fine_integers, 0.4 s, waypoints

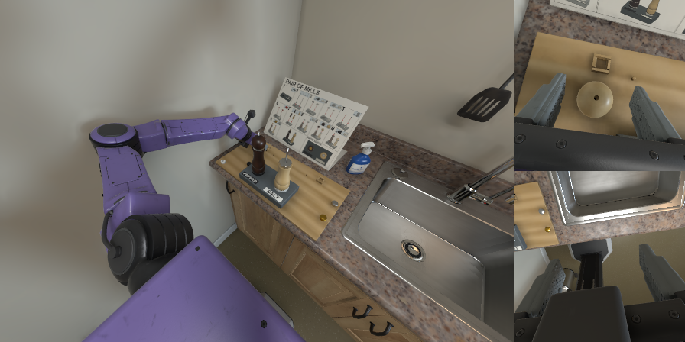R 553 -199 487, 0 0 -100, 0 -100 0, 94. L 586 461 85, 64 -2 -77, -3 -100 0, 79. Base. Head 41 49. Camera 109 52 603, 50 43 -75, 66 -75 0
55260,-19895,48673,31408,15,38,9400,58637,46073,8538,29404,-378,10686,7892,0,0,0,7161,8492

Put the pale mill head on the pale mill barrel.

55243,-19943,48665,31412,16,35,9400,58630,46074,3198,29387,-391,10687,7893,-1,-3,1,7158,8490
